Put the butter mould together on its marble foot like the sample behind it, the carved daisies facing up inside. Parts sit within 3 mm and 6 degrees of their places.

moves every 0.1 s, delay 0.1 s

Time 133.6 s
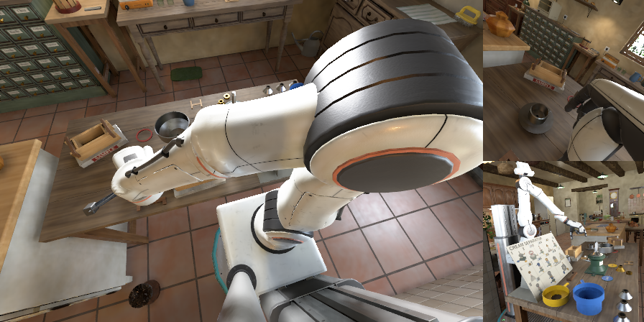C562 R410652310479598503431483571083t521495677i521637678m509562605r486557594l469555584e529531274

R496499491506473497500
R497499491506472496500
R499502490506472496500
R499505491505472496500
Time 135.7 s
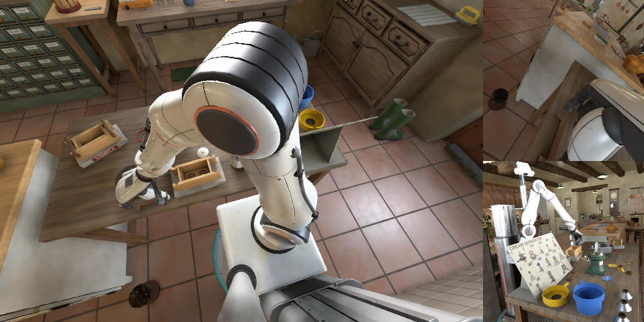C562 R411681298500600500404500473083t521495677i521637678m509562605r486557594l469555584e502538287

R501510500
R501508500
R501506500
R501503500
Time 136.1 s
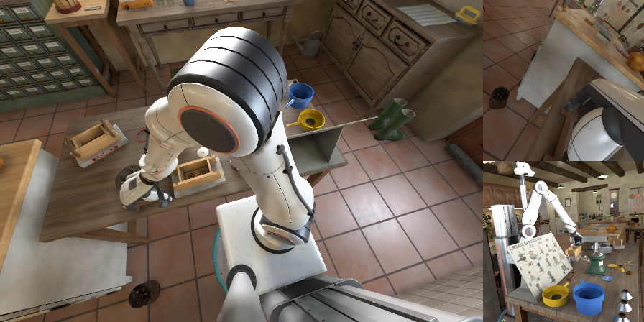C562 R411685298500600500404500473084t522494677i521637678m509562605r486557594l469555584e499539288

hold
Rt500501500
hold
Rt500503500i500498500
R501503500t500508500i500492500
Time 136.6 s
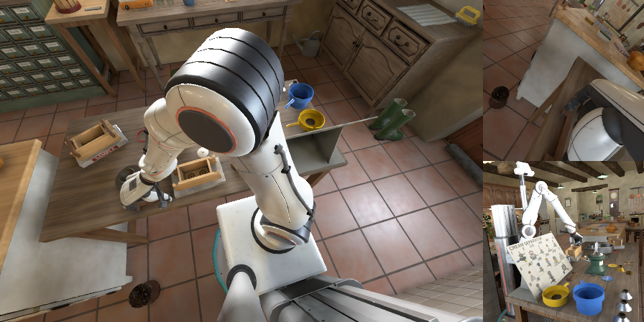C562 R411685298500600500404500473084t522494676i521637678m509562605r486557594l469555584e499539288

Rt500513500i500488500
R502503500t500514500i500488500
Rt500508501i500494501m500500499r500501499
Rt500511502i500492502m500500496r500500496l501501497
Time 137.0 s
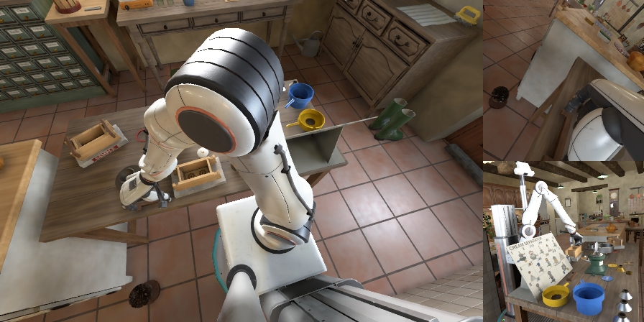C562 R411685298500600500404500473078t521498676i521632678m509562605r486557593l469555584e499539288

R501504500i501491502m500500495r500500496l501501496
Rt500512501i501491501m500500495r500500496
Rm500500496r500500496l501501496
R502504500m500500496r500500496
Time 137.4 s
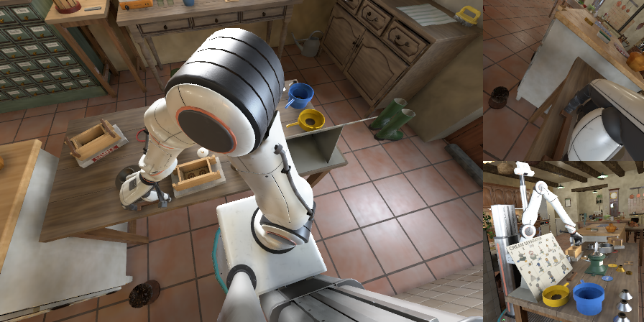C562 R411685298500600500404500473078t521498676i521631678m509562599r486557588l470556580e499539288

R502501500m500500496r500501496l501501497
R502497500m500500496r499501496l500501497
R502486500500500501500m500500496r499501496l500501497
R502472501501500503500m500500496r499501496l500501497
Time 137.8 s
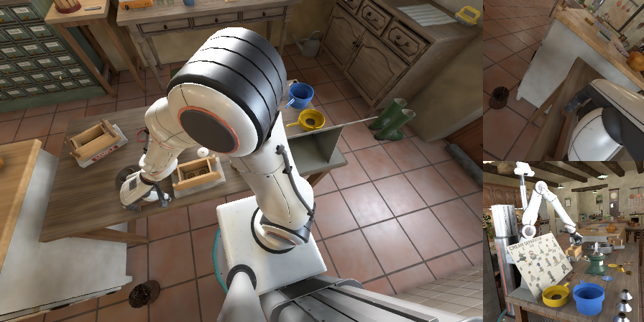C562 R411683298499600500404499473077t521499676i521632678m509562593r486558583l470558575e502538287

R504455502503498508500m500501496l500501497
R508444503504495511500
R511441505504491513500t501510501m500502498r500502499
R514447509504487512500
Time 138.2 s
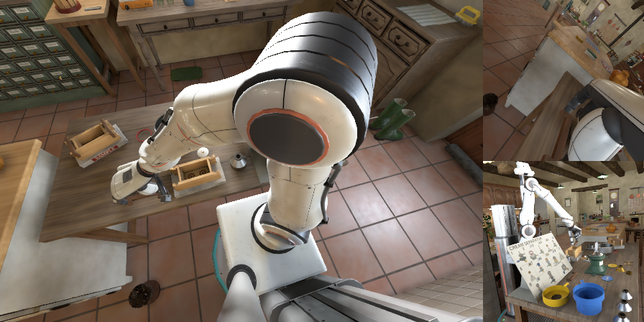C562 R413660300483598505407485466077t521499676i521632678m509563589r486559580l469559572e522532279

R518468515505480508500
R520489519506473504500r499502499
R519501520507471501500
R518502518508471499500
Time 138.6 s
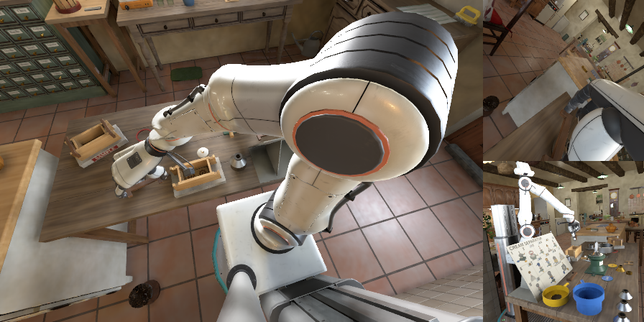C562 R420652307471595506427482434078t522499676i521631678m509564589r485561580l469559572e525532279

R517502516509471499500
R517501515509470500500
R516501515508470500500
R515501516506471501500
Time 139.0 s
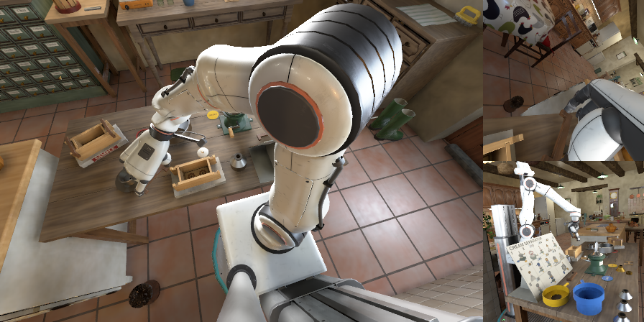C562 R427652313467594505464492407078t522499676i521631678m509564589r485561579l469559572e518533286

R515503516503471502500
R516505516501470503500
R515510517497470505500
R514514517494472505500
